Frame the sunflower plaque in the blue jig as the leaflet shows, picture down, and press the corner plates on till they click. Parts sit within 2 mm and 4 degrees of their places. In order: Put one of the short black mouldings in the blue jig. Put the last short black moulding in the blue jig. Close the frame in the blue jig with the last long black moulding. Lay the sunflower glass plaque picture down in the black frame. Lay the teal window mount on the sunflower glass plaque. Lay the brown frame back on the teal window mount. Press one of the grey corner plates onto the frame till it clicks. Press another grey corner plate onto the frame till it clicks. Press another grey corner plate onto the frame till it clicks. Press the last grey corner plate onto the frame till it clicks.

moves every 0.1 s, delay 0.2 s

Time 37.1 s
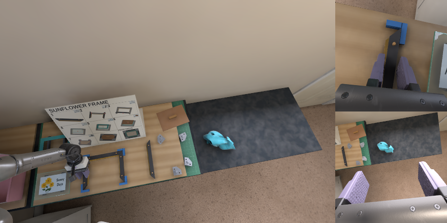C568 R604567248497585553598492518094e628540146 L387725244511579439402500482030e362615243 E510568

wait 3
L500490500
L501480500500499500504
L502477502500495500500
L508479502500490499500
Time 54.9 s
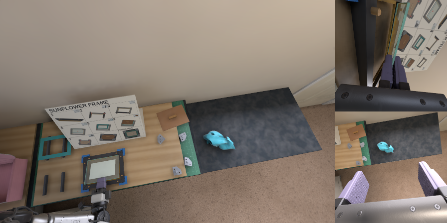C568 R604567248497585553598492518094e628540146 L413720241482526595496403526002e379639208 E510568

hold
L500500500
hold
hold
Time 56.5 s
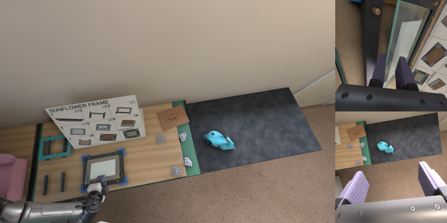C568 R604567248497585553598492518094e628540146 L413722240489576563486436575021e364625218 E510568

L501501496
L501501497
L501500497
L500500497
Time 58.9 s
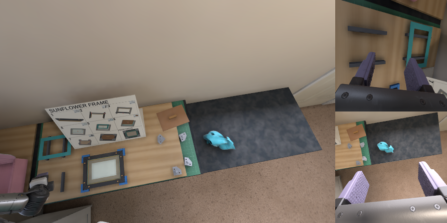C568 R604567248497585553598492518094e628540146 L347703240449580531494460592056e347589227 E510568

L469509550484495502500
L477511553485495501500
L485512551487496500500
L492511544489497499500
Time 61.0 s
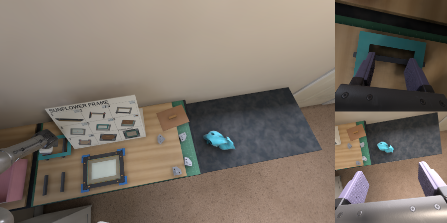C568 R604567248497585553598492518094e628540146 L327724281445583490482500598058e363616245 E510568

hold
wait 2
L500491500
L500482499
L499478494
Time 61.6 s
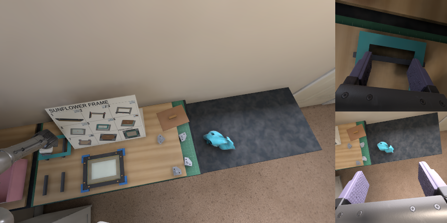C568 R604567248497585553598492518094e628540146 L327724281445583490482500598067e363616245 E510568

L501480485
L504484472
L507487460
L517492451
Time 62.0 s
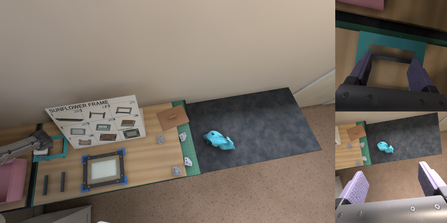C568 R604567248497585553598492518094e628540146 L327715277445583490482500598067e357607242 E510568

L528495448
L540498454
L548500462
L556502474
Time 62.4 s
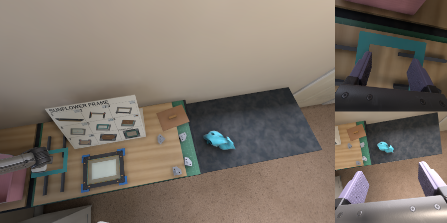C568 R604567248497585553598492518094e628540146 L334711259445583490483500598067e351597235 E510568

L561503483
L563504493
L563505499e515530505
L563506504e519534508
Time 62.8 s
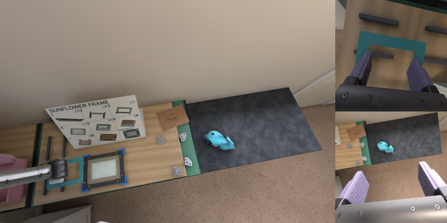C568 R604567248497585553598492518094e628540146 L362712246445583490482500598067e351600233 E510568

L561506507
L555507508
L545509509
L532513507
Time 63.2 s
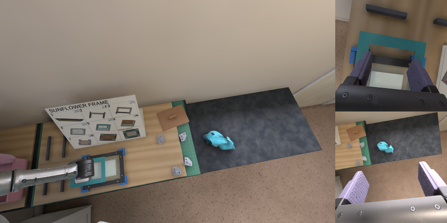C568 R604567248498585553598492518094e628540146 L389714247445583490482500598067e359614235 E510568

L519516504
L508515502
L502511500
L499506500
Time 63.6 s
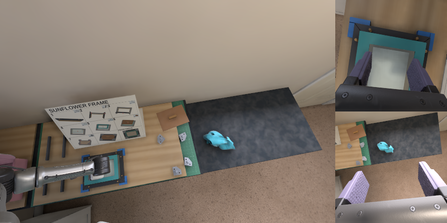C568 R604567248498585553598492518094e628540146 L401720250445583490482500598067e368626237 E510568

hold
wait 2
L500501500
L500504500
L500505500
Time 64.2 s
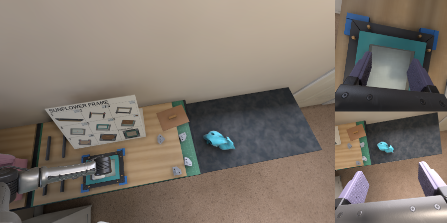C568 R604567248497585553598492518094e628540146 L401722250445583490482500598067e370628237 E510568

L500505500
L500505500
L501504500
L500502500
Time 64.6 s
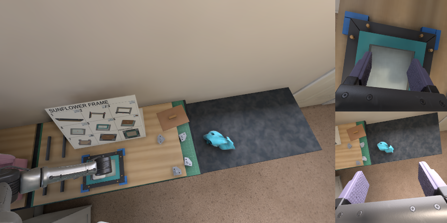C568 R604567248497585553598492518094e628540146 L401724250445583490482500598067e370629237 E510568

hold
hold
L500500500500500500490
hold
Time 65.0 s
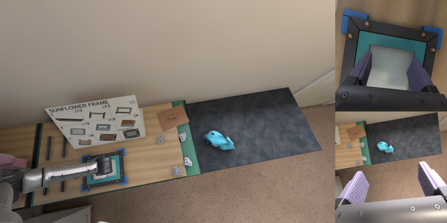C568 R604567248497585553598492518094e628540146 L401725250445583490482500598067e371629237 E510568

hold
hold
hold
hold
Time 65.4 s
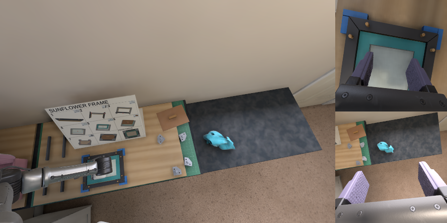C568 R604567248497585553598492518094e628540146 L401725250445583490482500598059e371629237 E510568

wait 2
L500490500
L501481500500500500473
L504478502500502500500
L511479504500505500500
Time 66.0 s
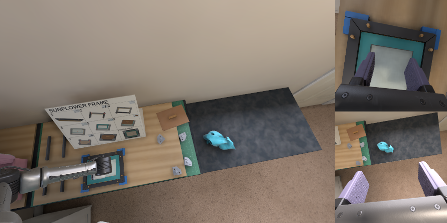C568 R604567248497585553598492518094e628540146 L401722250445583490482500598057e370628237 E510568

L521483508500510501500
L531488513500516501500
L544493518500522500500
L552496522500526501500
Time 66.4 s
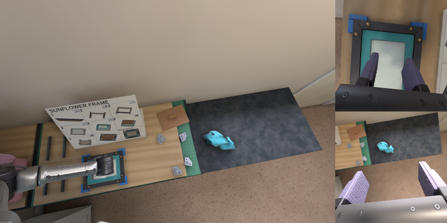C568 R604567248497585553598492518094e628540146 L408714253444583496494500600041e369626238 E510568

L558497525500530501500e536521525
L559496528500532501500
L559496530501533501500
L559497531501534500500
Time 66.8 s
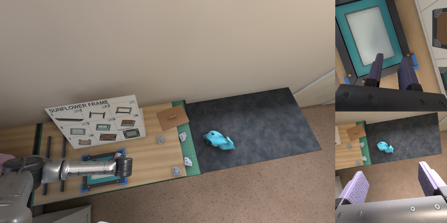C568 R604567248498585553598492518094e628540146 L431712263447582520535500594030e381635247 E510568

L559498532500535500500
L558498535500536501500
L558499536501538500500
L556499537501539500500e529490533
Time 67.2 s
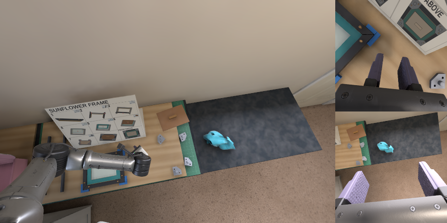C568 R604567248498585553598492518094e628540146 L457711277463581544577501564030e398639259 E510568

L554500538501540500500e527485534
L553501540501541499500
L549501540500541499500
L545502541500541500500
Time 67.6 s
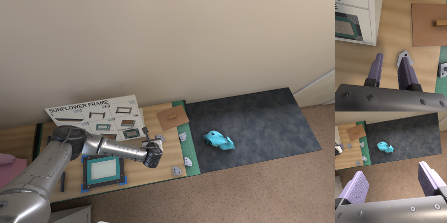C568 R604567248498585553598492518094e628540146 L482710294494580559600500509030e411635273 E510568

L540503542501541499500
L537504541500541499500
L531505540500540499500
L527504540500537498500
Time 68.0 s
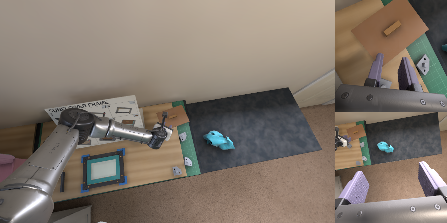C568 R604567248498585553598492518094e628540146 L499711309526580555590501456030e421626285 E510568

L519504534499532499500
L514503527500525499500
L509502518500517499500
L504502509499510500500
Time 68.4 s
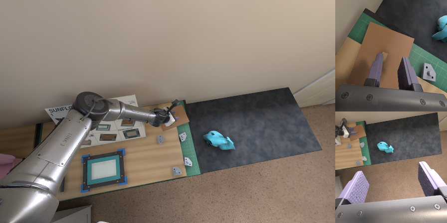C568 R604567248498585553598492518094e628540146 L512714328554579530548501412030e435616295 E510568

L501501505
L500500501500501500500
hold
L500500500
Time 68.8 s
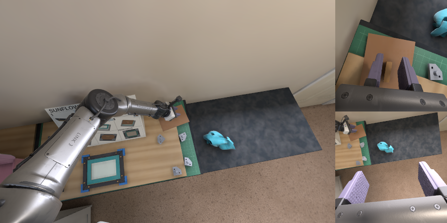C568 R604567248498585553598492518094e628540146 L513714332557579522536500407030e443613296 E510568

L500502500
L500510499
L499519499
L500522498500501500500
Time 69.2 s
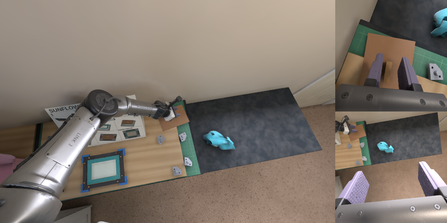C568 R604567248497585553598492518094e628540146 L513715332558579522536500407030e443614296 E510568

L500520499
L500514501
L500509500
L500504500
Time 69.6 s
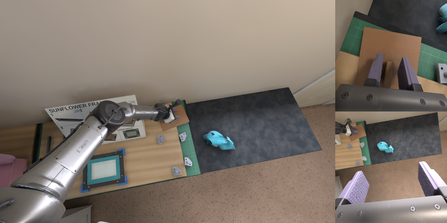C568 R604567248498585553598492518094e628540146 L513724331558579522535500406030e448622290 E510568

hold
hold
L500500500500500500476
hold
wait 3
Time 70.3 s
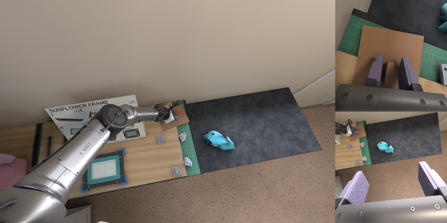C568 R604567248497585553598492518094e628540146 L513725331558579522535500406030e450624288 E510568

hold
hold
hold
hold
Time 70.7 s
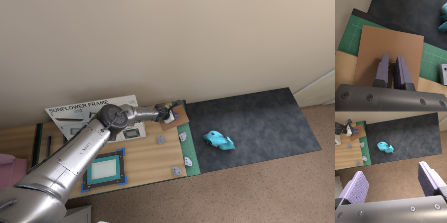C568 R604567248497585553598492518094e628540146 L513725331558579522535500406013e450624288 E510568

hold
L500491500
L500482499
L498477497500499500500
L495479489500497500500
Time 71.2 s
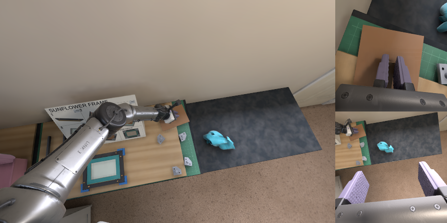C568 R604567248497585553598492518094e628540146 L513723331558579522535500406013e448623289 E510568

L491483477500494500500
L485487467500491500500
L478490457499485500500
L470492451499479500500
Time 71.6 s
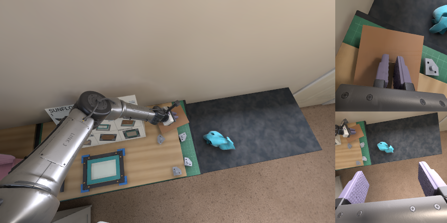C568 R604567248497585553598492518094e628540146 L510714324556579526542501409013e437615295 E510568

L464494451500474499500
L458495453501469499500
L453497455500465500500
L451499458500462500500
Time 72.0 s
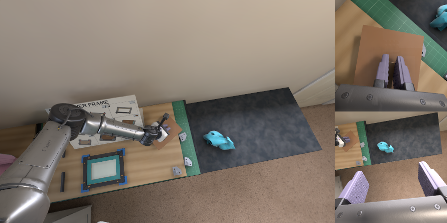C568 R604567248497585553598492518094e628540146 L496711304544579543570500428013e415622287 E510568

L449500462500460500500
L447501463500459500500
L446501466500458500500
L445502468500458500500
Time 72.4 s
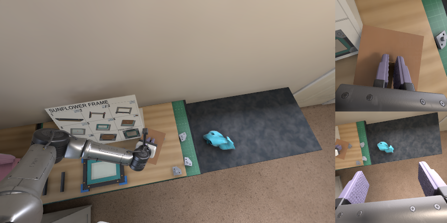C568 R604567248497585553598492518094e628540146 L475709286514579560597499477013e399632269 E510568

L447503471500459501500
L447504471500458501500
L448503472500458500500e485502473
L449503473500458500500e484499476
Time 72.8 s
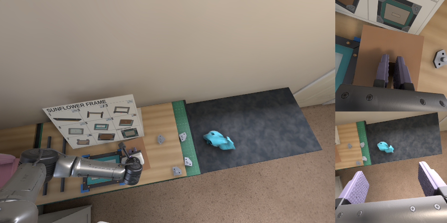C568 R604567248497585553598492518094e628540146 L451710273476579557592500539013e390637254 E510568

L449504475500458501500
L450504475499459500500
L451503477500459500500
L454503479500460500500
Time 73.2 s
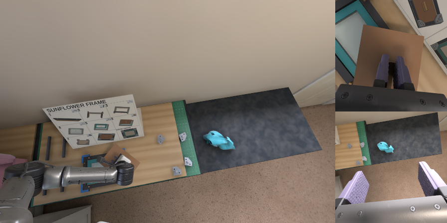C568 R604567248497585553598492518094e628540146 L429711262447579531551500586013e382637242 E510568

L462505482500466500500
L469507485500472500500
L479511490500481500500
L488514495500489500500
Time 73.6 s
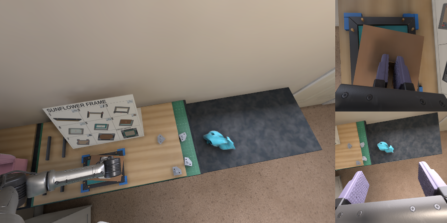C568 R604567248497585553598492518094e628540146 L410713253438579499497500600013e374633233 E510568

L495514498500495500500
L499511499
L500506500
hold
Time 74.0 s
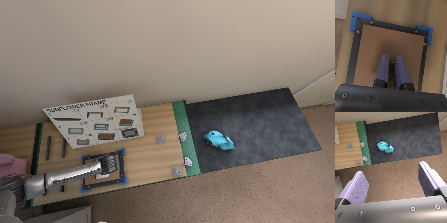C568 R604567248497585553598492518094e628540146 L405719251439579489482500598013e373633231 E510568

hold
L500500500
hold
L500502500
L500505500
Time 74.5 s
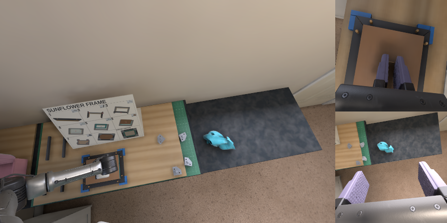C568 R604567248497585553598492518094e628540146 L405720251439579489482500598013e373633231 E510568

L500506500
L500505500
L500504500500499500500
L500504500500499500515
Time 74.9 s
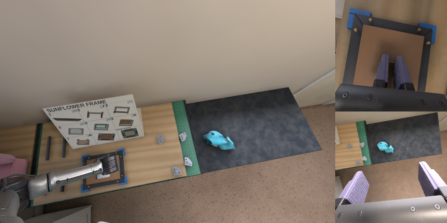C568 R604567248497585553598492518094e628540146 L405722251439579489483500598013e374634231 E510568

hold
L501501500
hold
hold
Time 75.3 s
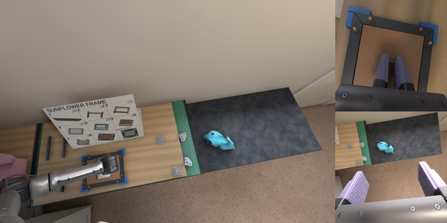C568 R604567248497585553598492518094e628540146 L405723251439579489482500598013e375635231 E510568

hold
hold
hold
L500490500
L500480501500501500514
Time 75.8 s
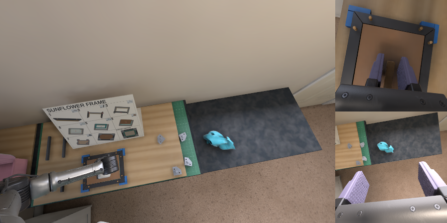C568 R604567248497585553598492518094e628540146 L405723251439579489482500598028e375635231 E510568

L503477503500504500500
L510479506500509500500
L521483512500517500500
L529487519500525501500
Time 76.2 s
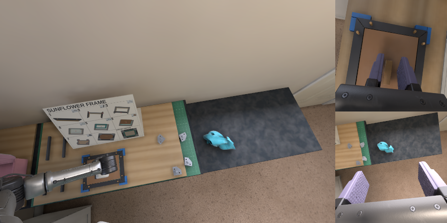C568 R604567248497585553598492518094e628540146 L406716252439579491484500599028e372632231 E510568

L539492525500533501500
L546495528500538501500
L549497530500541501500e523509528
L550498530500542500500
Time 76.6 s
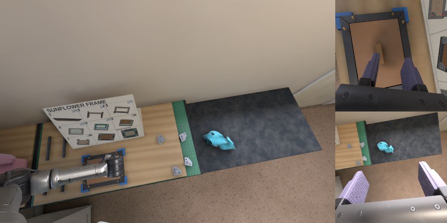C568 R604567248497585553598492518094e628540146 L418710259439579513521500598042e377634237 E510568

L551499530500541500500
L552500528500541500500
L553501528501541500500
L552502527501541500500
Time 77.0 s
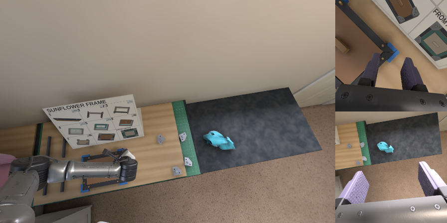C568 R604567248498585553598492518094e628540146 L440709272458578546574500567042e386638248 E510568

L552504526500541500500
L552505526500541500500e519490532
L552506525500541499500
L551506524500540499500
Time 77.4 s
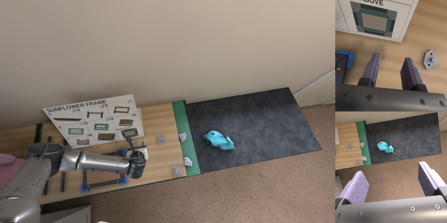C568 R604567248498585553598492518094e628540146 L463710284492577563599501511042e394637260 E510568

L545507520500536499500
L537506516500530499500
L525505511499520499500
L515503506499512500500
